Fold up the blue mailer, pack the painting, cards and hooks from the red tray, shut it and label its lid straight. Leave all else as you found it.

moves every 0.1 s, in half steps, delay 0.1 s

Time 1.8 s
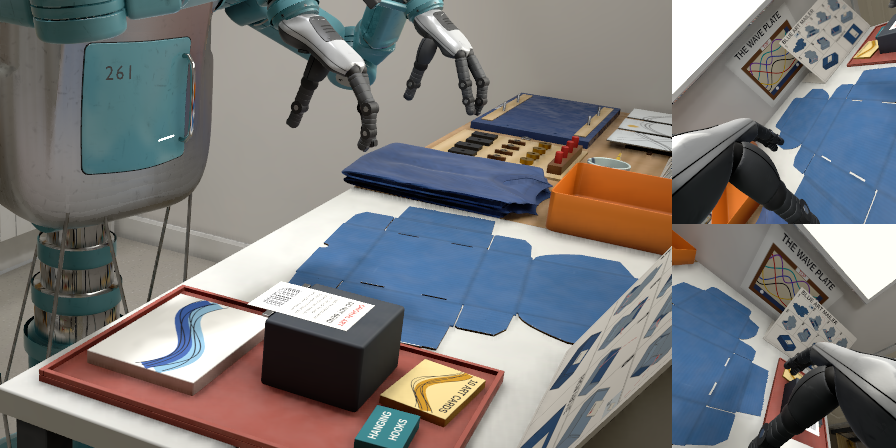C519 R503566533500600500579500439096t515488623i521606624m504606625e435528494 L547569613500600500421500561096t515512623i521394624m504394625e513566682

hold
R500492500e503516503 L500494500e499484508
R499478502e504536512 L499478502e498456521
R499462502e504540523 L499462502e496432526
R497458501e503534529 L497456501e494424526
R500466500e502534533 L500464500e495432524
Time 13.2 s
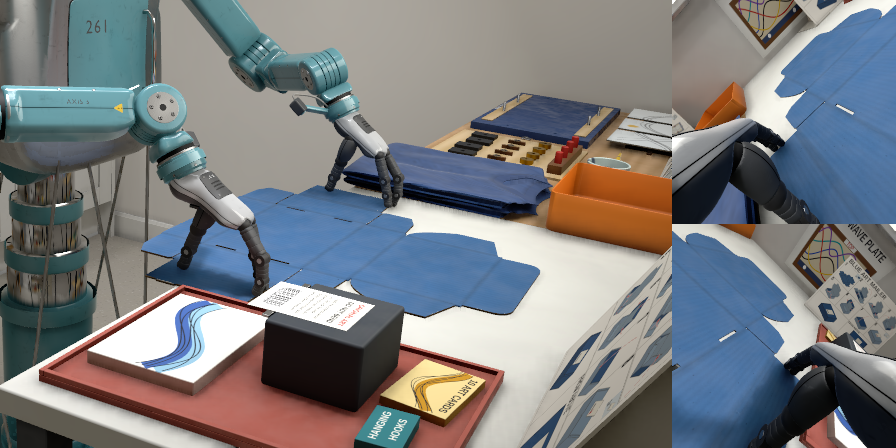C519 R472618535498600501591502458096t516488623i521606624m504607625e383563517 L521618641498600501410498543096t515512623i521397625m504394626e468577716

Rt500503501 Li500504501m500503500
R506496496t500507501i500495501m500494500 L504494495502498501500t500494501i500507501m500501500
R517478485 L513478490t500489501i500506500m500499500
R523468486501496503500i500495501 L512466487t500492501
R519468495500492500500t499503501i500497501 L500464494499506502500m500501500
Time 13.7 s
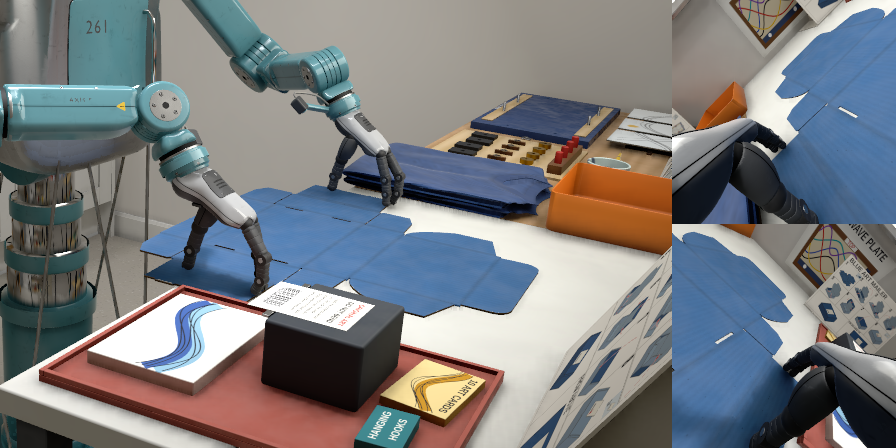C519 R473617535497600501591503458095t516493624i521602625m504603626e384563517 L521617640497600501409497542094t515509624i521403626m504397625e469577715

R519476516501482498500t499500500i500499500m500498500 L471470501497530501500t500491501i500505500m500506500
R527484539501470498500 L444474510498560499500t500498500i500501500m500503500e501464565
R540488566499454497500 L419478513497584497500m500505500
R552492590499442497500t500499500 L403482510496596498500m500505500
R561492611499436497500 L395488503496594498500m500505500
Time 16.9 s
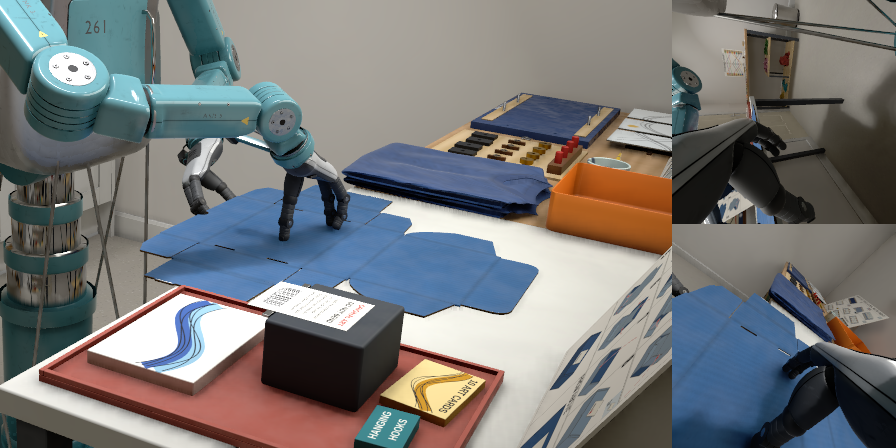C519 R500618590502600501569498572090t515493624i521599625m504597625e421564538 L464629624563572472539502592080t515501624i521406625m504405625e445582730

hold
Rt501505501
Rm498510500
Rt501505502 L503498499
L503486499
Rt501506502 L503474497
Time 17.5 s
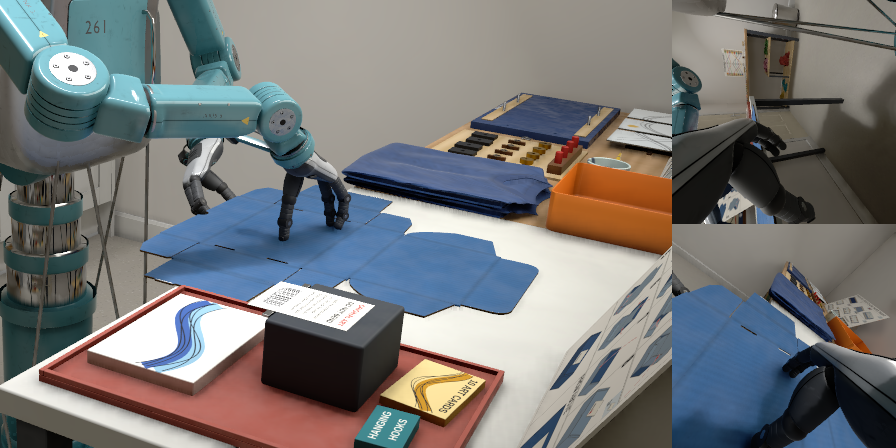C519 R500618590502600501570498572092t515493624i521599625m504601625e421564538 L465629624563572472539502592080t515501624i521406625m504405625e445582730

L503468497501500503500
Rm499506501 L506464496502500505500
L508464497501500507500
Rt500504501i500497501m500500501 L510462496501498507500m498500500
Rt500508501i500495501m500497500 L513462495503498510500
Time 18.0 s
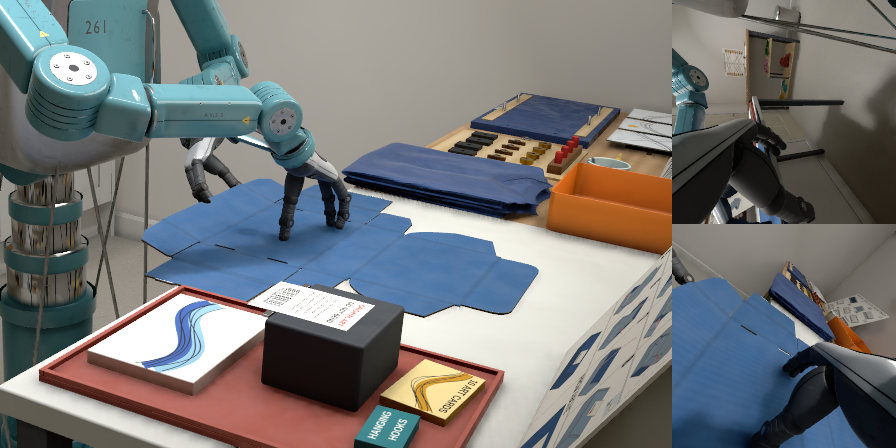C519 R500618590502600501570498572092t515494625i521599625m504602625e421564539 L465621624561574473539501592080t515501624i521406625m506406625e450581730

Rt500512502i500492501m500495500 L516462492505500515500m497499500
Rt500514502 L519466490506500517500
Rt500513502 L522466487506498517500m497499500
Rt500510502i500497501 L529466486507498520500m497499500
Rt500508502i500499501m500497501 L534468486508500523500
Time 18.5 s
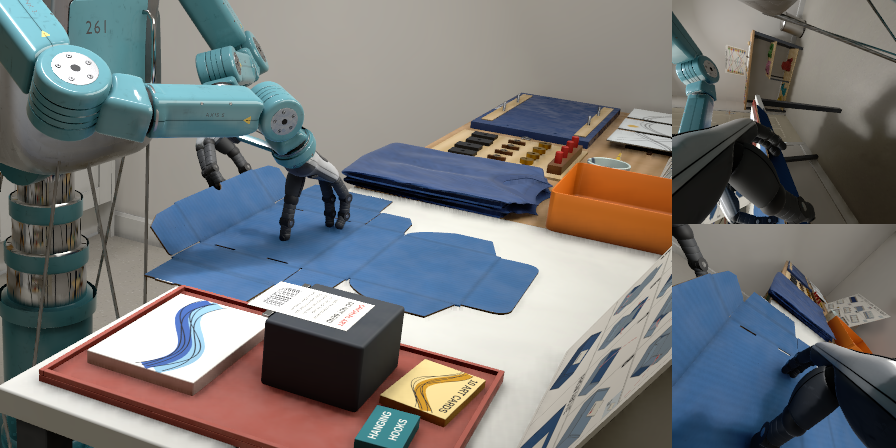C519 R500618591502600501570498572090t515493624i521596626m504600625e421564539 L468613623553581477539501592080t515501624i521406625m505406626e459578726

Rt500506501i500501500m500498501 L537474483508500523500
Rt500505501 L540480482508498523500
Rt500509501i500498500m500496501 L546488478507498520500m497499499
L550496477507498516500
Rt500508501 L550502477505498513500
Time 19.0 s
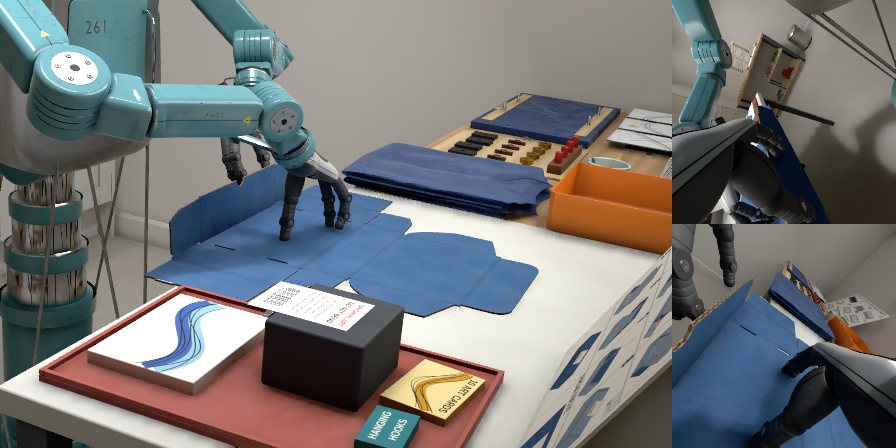C519 R500618591502600501570498572089t515494624i521596626m504600625e421564539 L476607619535592484539501592080t515501624i521406625m504406625e472573718

Rt500507501i500499500m500497501 L548504478504498512500m497498500
Rt500506501i500501500 L547512480504498512500m498498500
Rt500505501m500498501 L542520482505496513500
Rt500504501 L536526485504496510500
Rt500503501i500502500 L529524488503496508500
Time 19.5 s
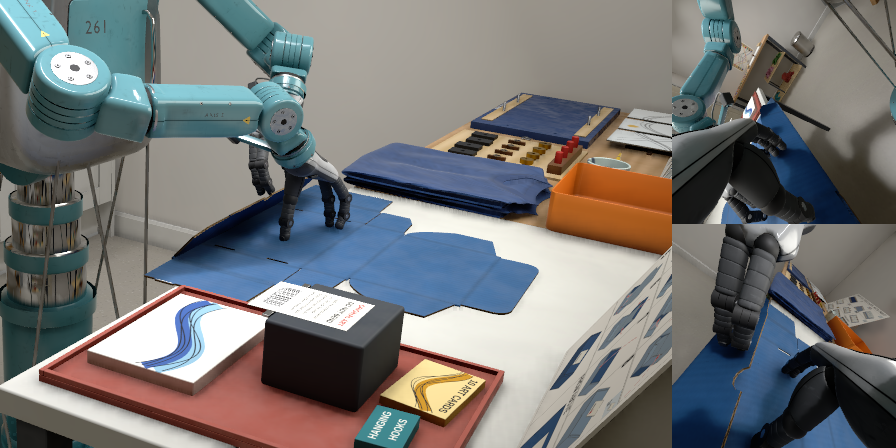C519 R500618591502600501570498572090t515493624i521596626m504600625e421564539 L486609614524596489539501592080t515501624i521406625m504405625e477571711

L519514497m497498501
L506504507501492498500m496497502
Rt501505501i500499500 L489492517500486496500m496497502
Rt501507501i500498500m501497501 L473486524497482497500
L462490530495482496500m497500501
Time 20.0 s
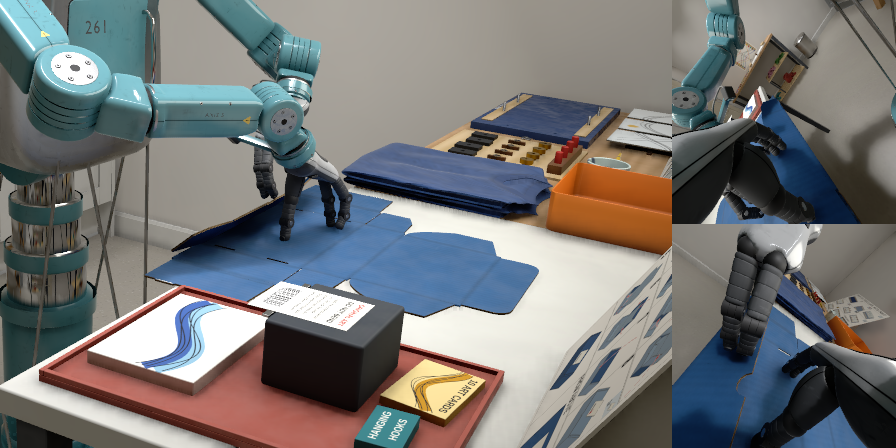C519 R500618591502600501570498572091t515493624i521597626m503600625e421564539 L486609615522597489536502593081t515501624i521406625m504404625e477571711

L457498537494480493500m499501501
Rt500506501m500498501 L457504541492478493500m500502500
Rt500505501i500501500 L460510540490478494500
Rt500504501 L464518541489476495500m501502500
Rt500503501 L466522540488474497500m501502500
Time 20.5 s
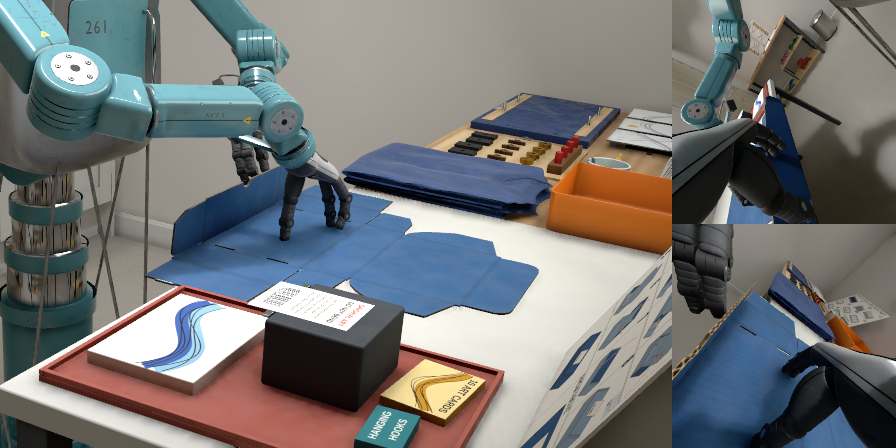C519 R500618591502600501570498572090t515493624i521597626m504600625e421564539 L476607623529595487521507597081t515501624i521406625m502404626e467574724

L475522535490478498500m502501499
Rm500499501 L486518524493484497500
L493512512496492498500
Rt500504501m500498501
Rt500505501
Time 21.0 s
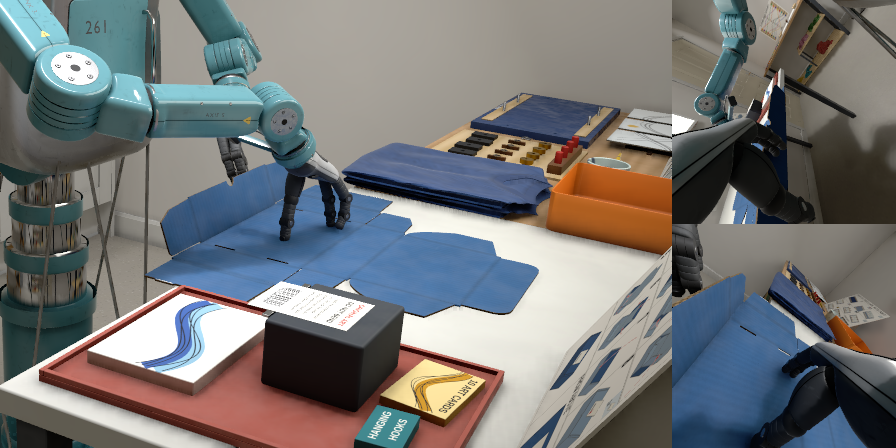C519 R500618591502600500570498572091t515493624i521597626m504600625e421564539 L469612631534593484503516599080t515501624i521406625m504406625e454575734

Ri500499500
Rt500506501
L500498511499490519500t500505500i500495500m500495500
Rt500505501 L495496528496476546500
Rt500504501 L490494541493468564500
Ri500501500 L489494543493466571500
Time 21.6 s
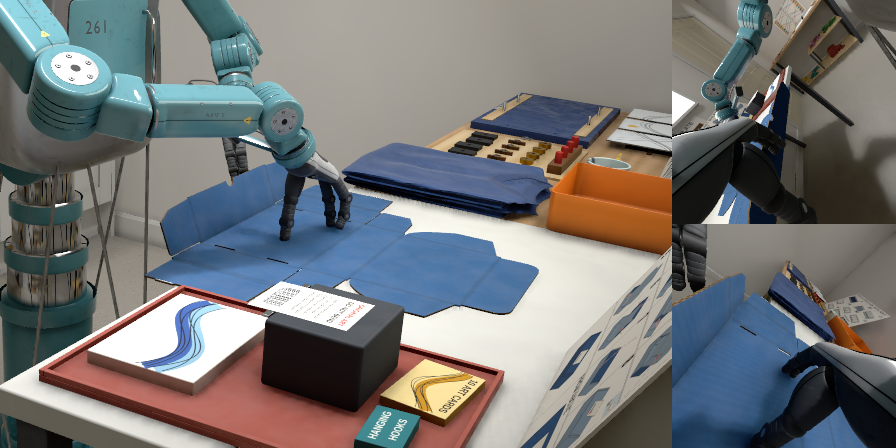C519 R500618591502600500570498572090t515493624i521597626m504600624e421564539 L467611635516598485489517598089t515505624i521401625m504402625e454573737

Rt500503501 L492496540493464566500
Rm501499501 L496498535490462556500
Rt500504501 L496498531489462547500
Rt500506501i500498500m500498501 L497498529488464545500
Rt500508501i500497500m500497501 L497502524486456535500
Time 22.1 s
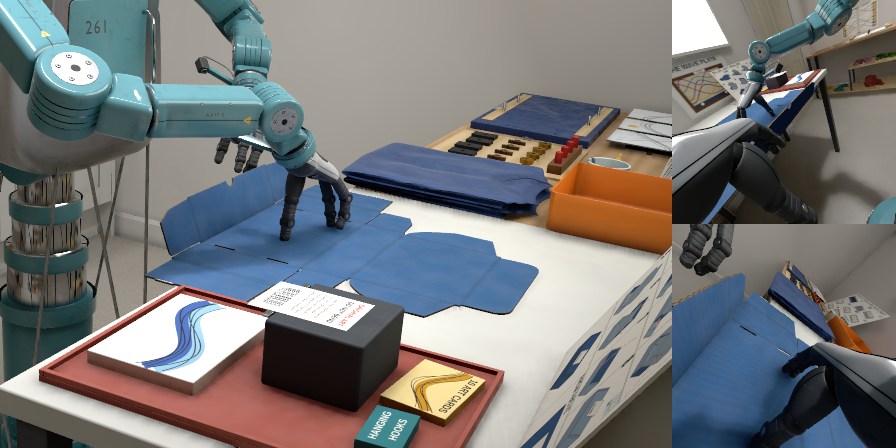C519 R500618591502600500570498572091t515493624i521598626m504600624e421564539 L463610644472592473450510586090t515506624i521401625m504401625e453560748

L497506518483444526500
Rt500507501i500499500 L495510511482436517500
Rt500505501m500498501 L506518502483430506500e335570487
Ri500501500 L516530492484422496500e309588448
Rt500504501 L522532483488424493500e313586413
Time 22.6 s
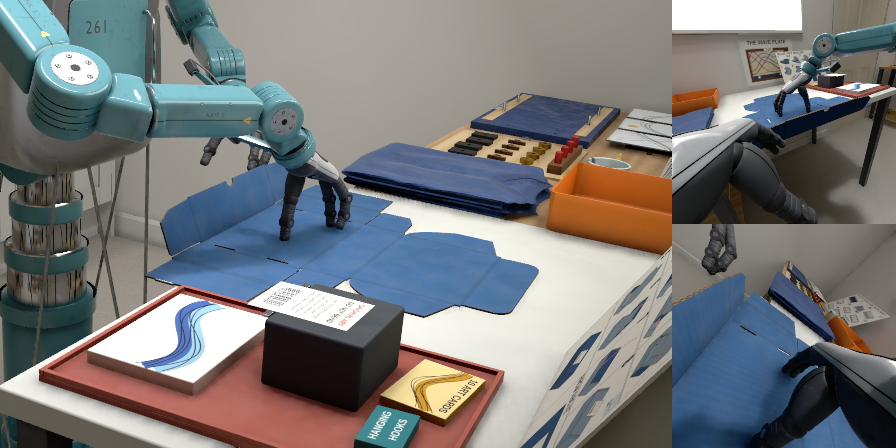C519 R500618591502600500570498572090t515493624i521597626m504600624e421564539 L463612647480580443412511546090t515506624i521401625m504401625e429563753

Rt500503501 L531522478495444491500e370570406
Ri500501500 L541508473503468493500
Rm501498501 L547494474512488498500
L548484477521500502500
L546480478524506503500
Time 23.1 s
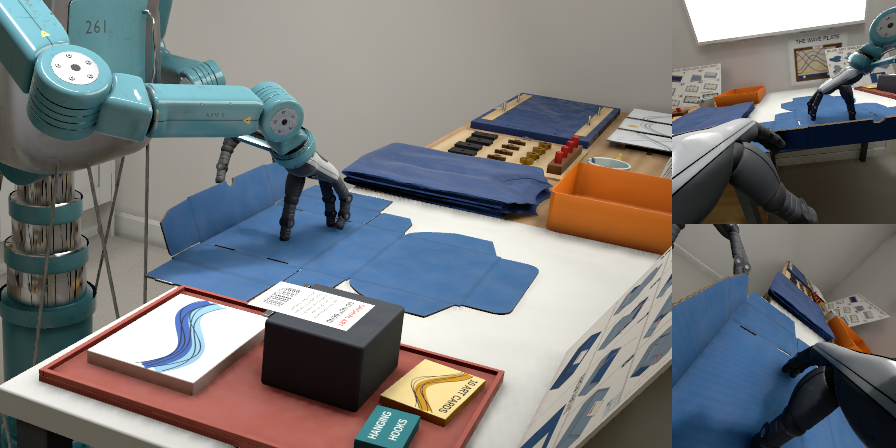C519 R500618591502600500570498572091t515493624i521598626m504600624e421564539 L472615642505580440402515513090t515506624i521401625m504401625e405580734

Rt500504501 L542482476526510504500
Ri500499500m500498501 L538486470526512504500
Rt500505501 L533488466529514503500
L527488461532520502500i501497499
L520488461530526501500
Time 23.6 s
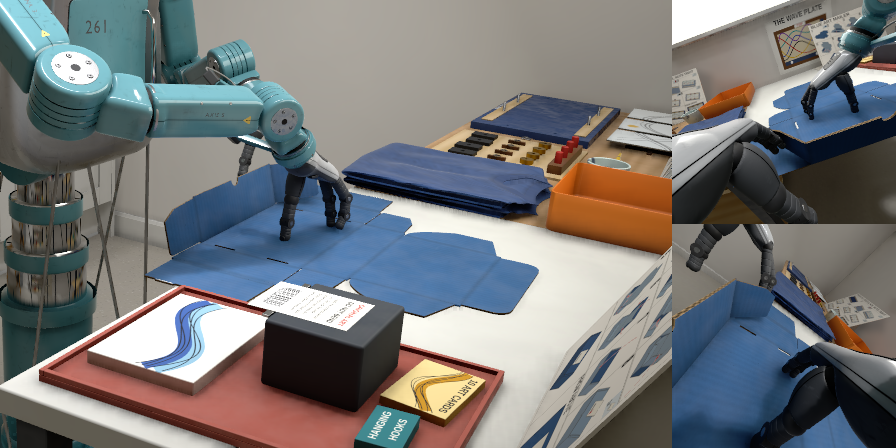C519 R500618591502600500570499572091t515493624i521597626m504600624e421564539 L483611635497593463404507526089t515506624i521402626m504401625e428589724

L510490459528524501500
Rt500504501 L498490456526516500500i501498500
L485492453526508495500
L475496451523504492500
Rt500503501i500501500 L471498456519502490500
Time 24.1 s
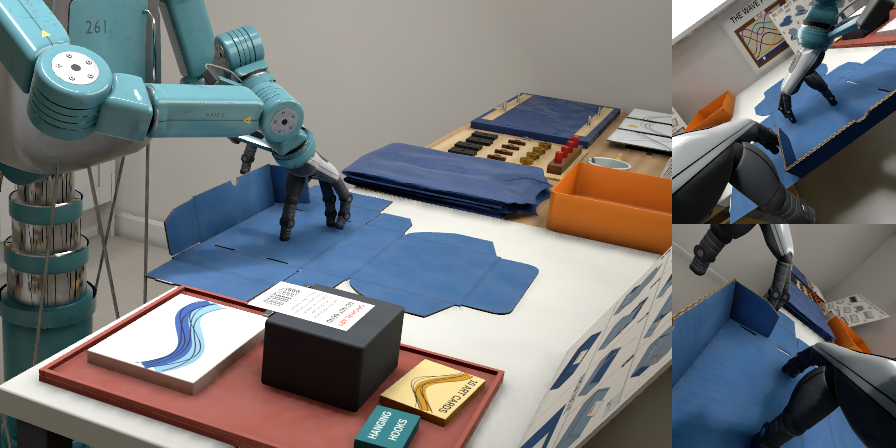C519 R500618591502600500570499572091t515493624i521597626m504600624e421564539 L482609625494599488408499540090t515506624i521400625m504401625e445593706

Rt500504501 L468500463514500493500
Ri500499500 L462504472510500496500e494506463
Rt500507501i500497500m500497501 L454506479508500497500i500501500e489506474
Rt500509501 L456508486505500498500
Rt500508501 L462506493503500499500
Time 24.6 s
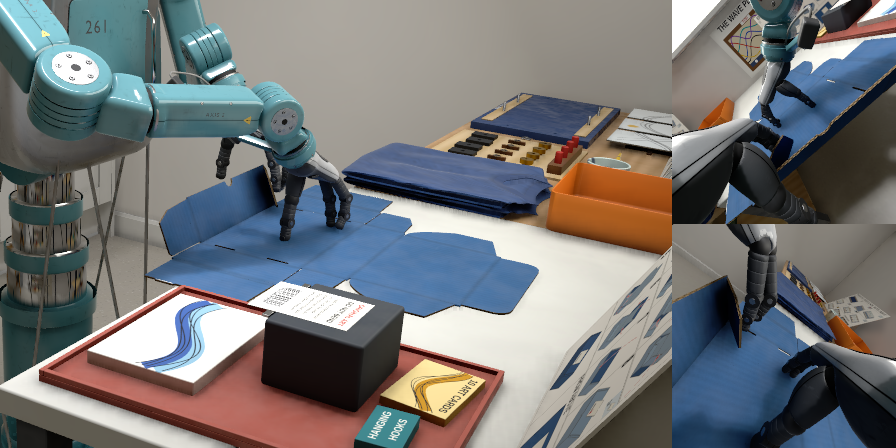C519 R500618591502600500570499572090t515493624i521597626m504600624e421564539 L474609618499600498408500540091t515506624i521399625m504401625e444595693

Rt500507501i500499500 Li500501500
Rt500505501i500500501m500498501 L504502502
Rt500504501i500501500 L537496509497500503500
L562490519491500505500i500501501
Rt500503501 L563492530486500507500i500501501
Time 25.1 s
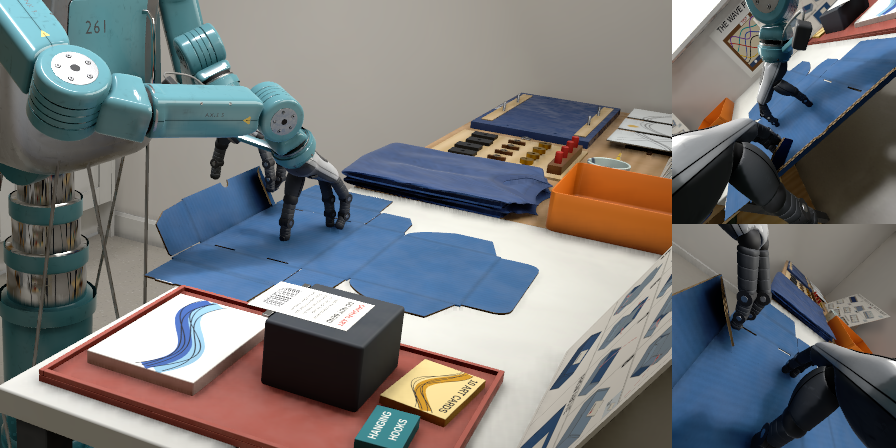C519 R500618590502600500570499572090t515493624i521597626m504601624e421564539 L473609618499600498408500540090t515506624i521400625m504401625e443595693

L553498541481500510500i500501500
R493524495t500503501i500501500 L541502549477500510500
R493518495 L528504553471494508500
R493502495t500502500i500501500 L509508551464480505500
R493488495t500503500 L494510547462470502500
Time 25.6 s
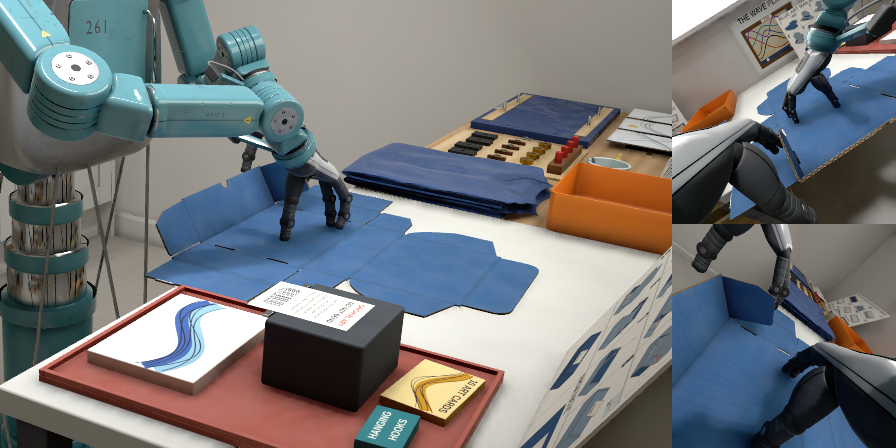C519 R500618590501600500570499572090t515494625i521598626m503601624e421564539 L484608629492597476407502537090t515506624i521401625m504401625e443592710

R497486497t500504501i500498501 L492508529477478499500
Rt500499500i500501500m501500500
L500502500
hold
hold
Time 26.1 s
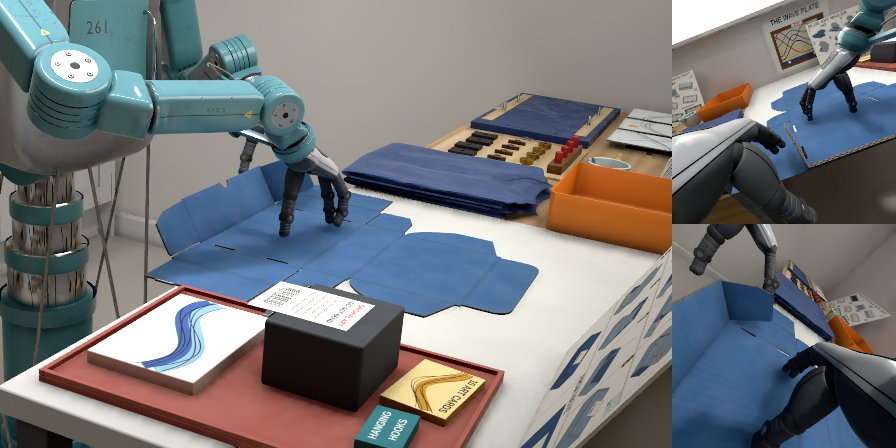C519 R500616590500600500570500572089t515495625i521599626m504599625e421563538 L483609634496593462403506525090t515506624i521401625m504401625e431591721

hold
hold
L499502497
hold
hold
R496500500500506500500 L507496499501504498500t500499500i500501500m500501500
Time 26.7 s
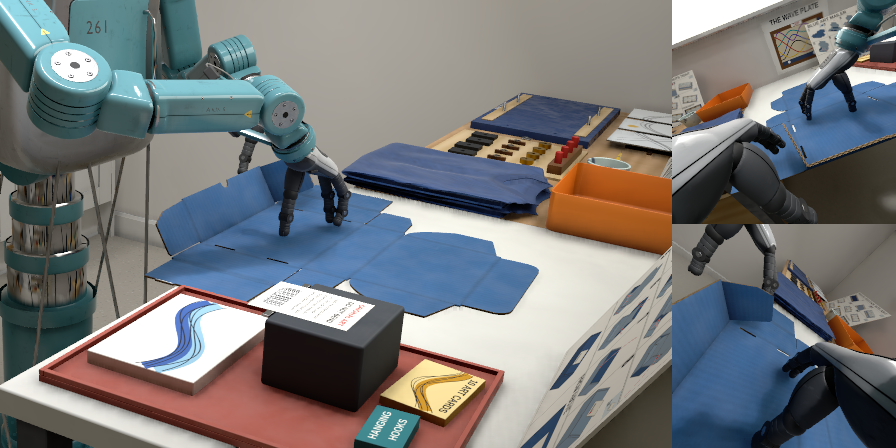C519 R500616590500600500570500572089t515495625i521599626m504599625e421563538 L482609633496593462403506525090t515506624i521401625m504401625e431591721

R484492498500534500500e477514488 L543480489509522489500t500494500i500507500m500507500
R471482497500564500500e460526486 L584462478518542477500t500488500i500512500m500512500
R467478497500580500500 L608454473521554470500t500488500i500512500m500512500
R468480498502584501500 L612454474518558466500t500489500i500512500m500512500
R470482499500582500500 L606464478515558469500t500491500i500505500m500505500
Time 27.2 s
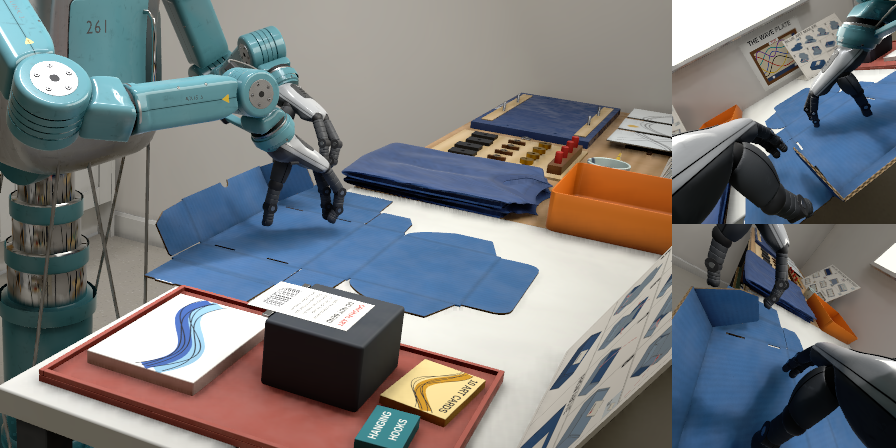C519 R494613589500600499591501541089t515495625i521599626m505599625e415567536 L497603630501596473414515550068t516495625i521413625m504412625e451586720

R473488502500574500500 L596472481509554473500t500497500i500505500m500505500
R479494504500564500500 L587484483503548477500t500497500
R483500506500554500500 L574494487499542480500t500498500i500503500m500501500
R487506510500546500500 L567508490489542485500t500488498i500508499m500504499
R490514513499540502500 L561520493479544487500t500498500i500502500m500501500
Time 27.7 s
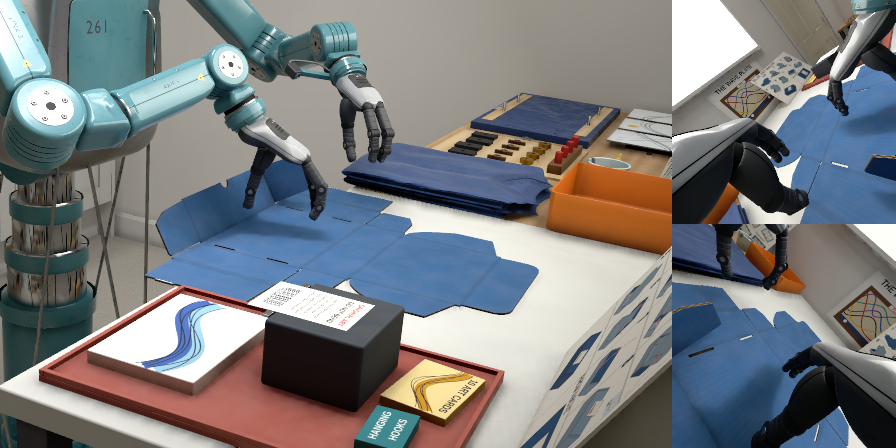C519 R489610589500600501599500483089t515495625i521599626m505599625e412576544 L520597626512597478448525581052t516488625i521421625m504420625e472572720

R495522511497528501500 L559528498471540491500t500502500i500498500
R498528506497514501500 L555534503466536493500
R499530502 L544534503468530494500
R499530502e496504498 L532534502472524495500
R499524502499500497500 L520532499480518496500
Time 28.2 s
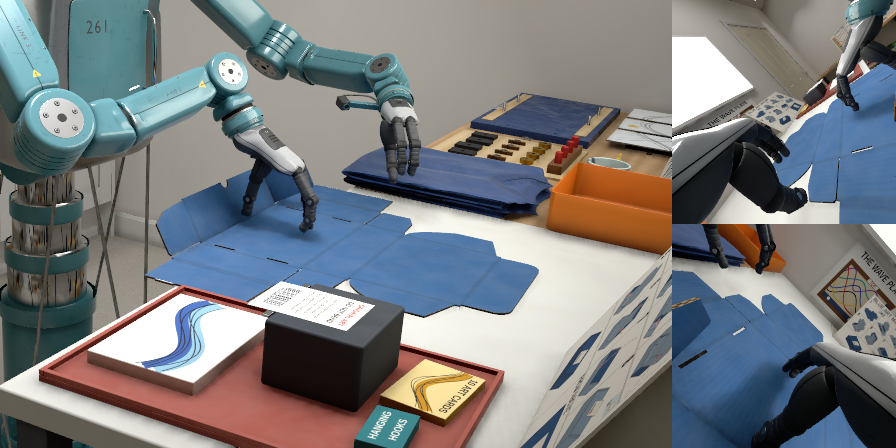C519 R487615591500600500591500458089t515495625i521599626m505599625e412580551 L535603625509588454481547586049t515485624i521422625m504421625e476571714

R498510499497500490500 L510528497488512497500
R495506502493500484500 L502526494494506500500
R492506503489500478500t501500500 L499526493496504498500
R492506503488498476500m499501501 L499522491498502499500
R493506501489498478500 L498516488498502499500
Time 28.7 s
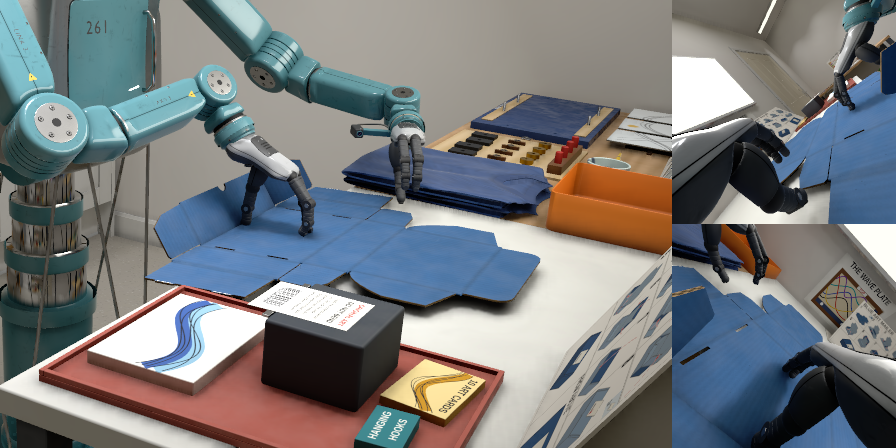C519 R487618592511599495590488458090t514494625i521599626m504599625e410582550 L539610624505581441493559580050t515486624i521421625m504421625e476575704

R496506500493500486500 L495512485498502499500
R497506501496500494500m500501500 L492508477497500501500
L490504472496500500500
L486504466496500500500
L486502471
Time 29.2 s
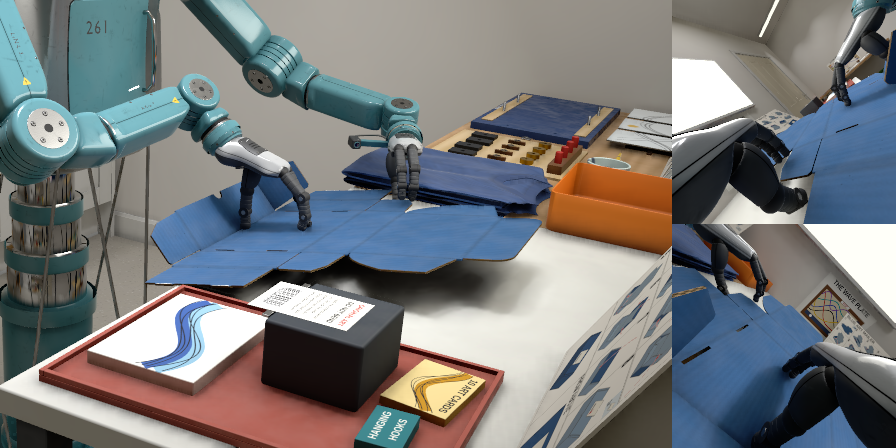C519 R486618592522597490588476460090t514495625i521599626m504599626e407583550 L537613619504579439494561579050t515486624i521421625m504421625e476576699

R501504498501500503500t502499500 L490502481498500499500
R503506497504500510500 L497500490
R506506496509500521500 Lt500499500
R506506496513500527500 L499498497
R506506496513500527500 L497494497t500498500
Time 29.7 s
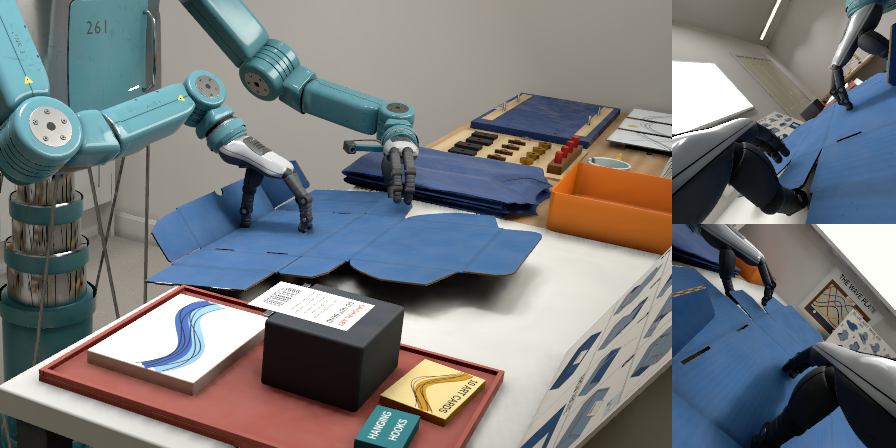C519 R486618592517598492589481459090t515494625i521599626m504599625e409582550 L535613614505578437495563578051t515487624i521421625m504421625e475578697

R503510497511500522500t502500499e517488500 L495486496497500501500t501498500
R501518498507500514500m501500500 L492478493
R498522499503500508500 L491474485498502499500t501498500
R498522499t500500501 L488472476503506499500
Rt499500501 L487470469504508500500
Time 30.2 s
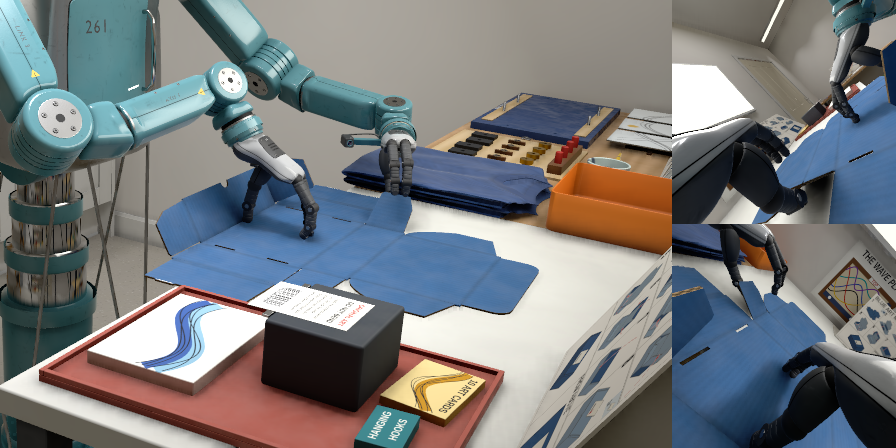C519 R487618591501600500591499458090t516494624i521599626m504599624e412580551 L533609612504577436495564577050t515486624i521421625m504421625e474578698

L488474467506506500500
Rt499501500m501502502 L494486478
L499496491
hold
R503502499500500500500t498501500 L503502499
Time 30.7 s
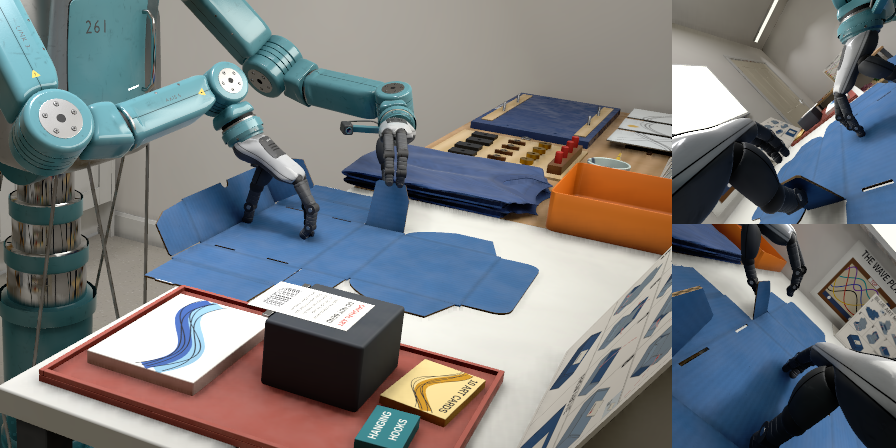C519 R487618591501600500591499458090t516494624i521599626m504598624e412580551 L531604607502579439498561579050t515486624i521421625m504421625e476576697

Rm501503502
Lt501498501
Rm500501500
Rt500502500
L499500497
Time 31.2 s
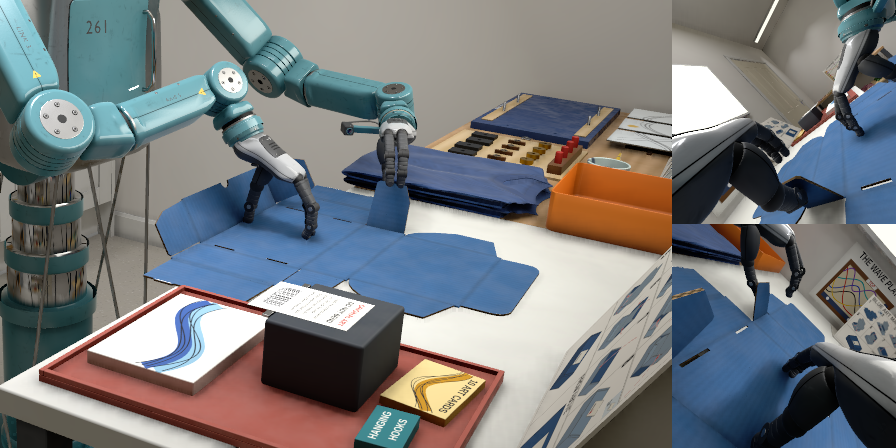C519 R488618591502600499590498457091t514494624i521599626m505600626e412580551 L531604606502579439498561579050t515486625i521421625m504421625e477576697

R496512500502498505500 L489494478506500500500
R493522501505498509500m500499500 L478486454514500502500t500499499
R491524501505498509500 L475490440519500501500
L477504441519500501500
L480516449517500500500
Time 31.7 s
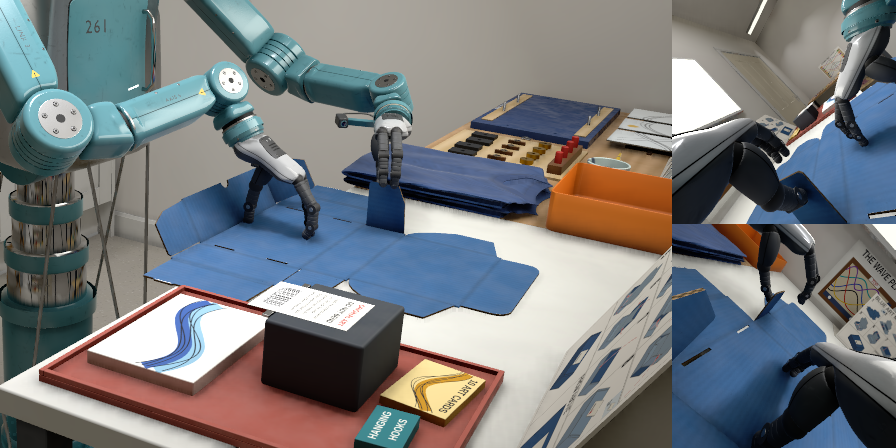C519 R488618592501600500591499458090t514495624i521599626m504602624e412580551 L528602601501583444498556583049t515485625i521421625m504421625e479574694

Rt501499500m501496502 L484524455517500500500
L487532462515500500500
Rm501495503 L489538468515500500500
L493536475513500499500
Rt501498501m501494503 L494526483509500499500
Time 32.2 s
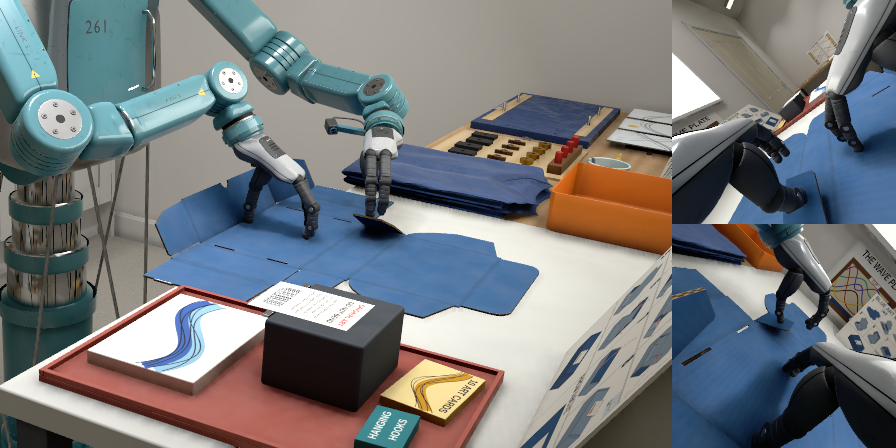C519 R488618591501600500591499458090t515495624i521599626m504602624e412580551 L523609588501591459498541591049t515485624i521421625m504421625e481572685

R494524500 L501504498502500501500
L509478515497500501500
Rm500494502 L518462531496500500500
L519460538t500501500
Rm500493502 L522470546500500500500
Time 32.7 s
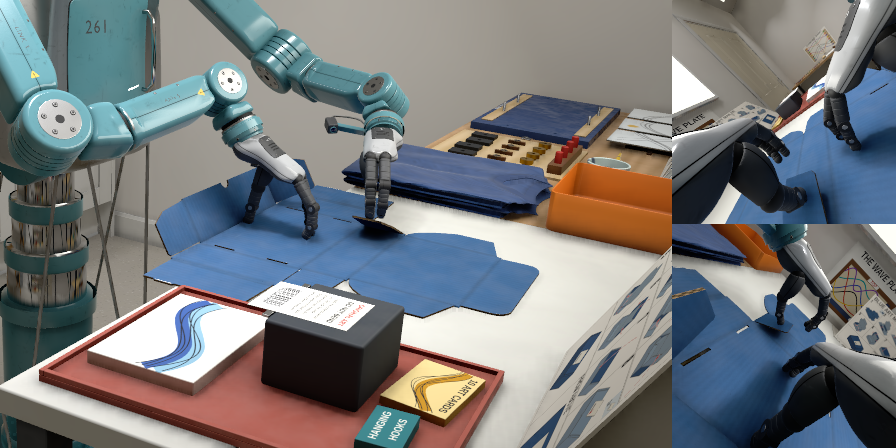C519 R488618591502600500591498458090t515495625i521599626m504601625e412580551 L524608590501592461498539592048t515484624i521421625m504421625e482571686

R494520500 L525482549504500500500
R493502501t500498499 L525500549511500500500
R493480501501498507500m501492502 L527510545517500500500e516478519
R496476500t500499499 L518510531513500501500
Rt500501500m500500499 L507504514
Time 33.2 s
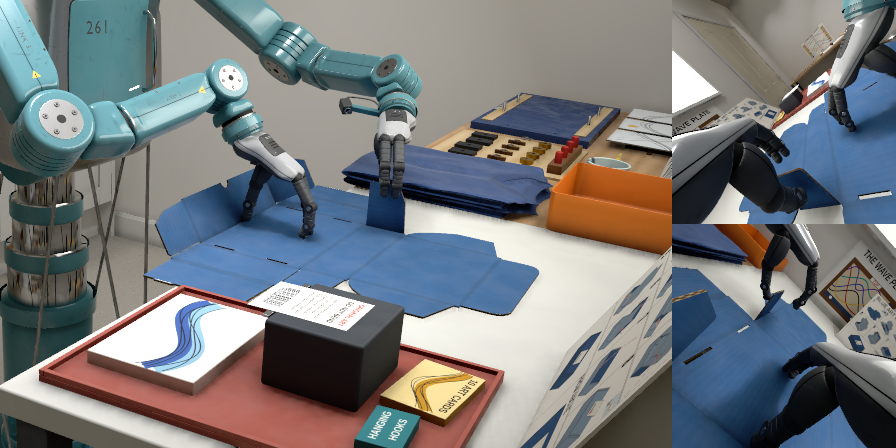C519 R487617592500600500591500459089t515493624i521599626m504596627e413580551 L530605602501594467498533594049t515485624i521421625m504421625e484568694

Rm499505498
hold
hold
R500470494t500503500i500498500m500498500 L497472497506492500500t500503500i500498500m500498500
R504442484t500508500i500493500m500491500 L493446495513484501500t500508500i500492500m500492500
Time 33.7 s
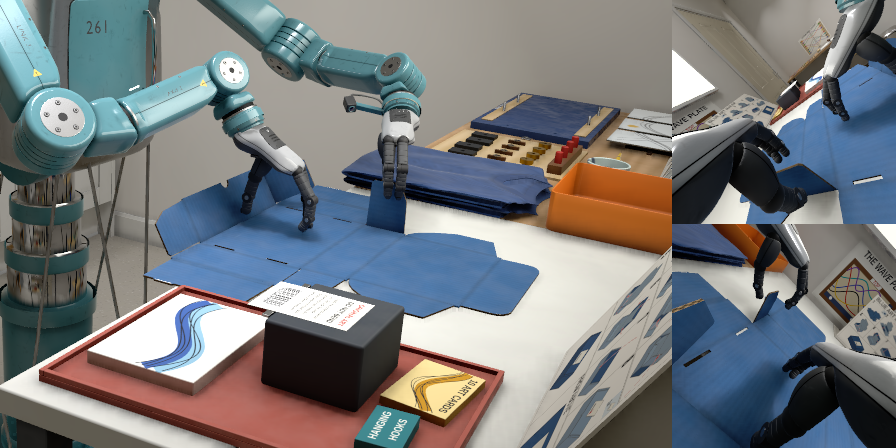C519 R487615592499600500591501459090t516494624i521599626m504599625e413579550 L531605604501595469498531595049t515485624i521421625m504421625e485567694

R504438474t500512500i500489500m500488500 L490440494517476500500t500513500i500487500m500487500
R499456461501496498500t499511500i500489500m500488500e497478464 L481454492516472502500t500516500i500484500m500484500
R492470425499484493500t499511500i500489500m500488500e464476429 L473474491516466504500t500513500i500488500m500487500
R484478390496470488500t500511500i500489500m500488500e427470399 L456490491515458506500t500508500i500493500m500493500
R475482360496456483500t500510500i500489500m500488500e387456379 L424502491517446507500
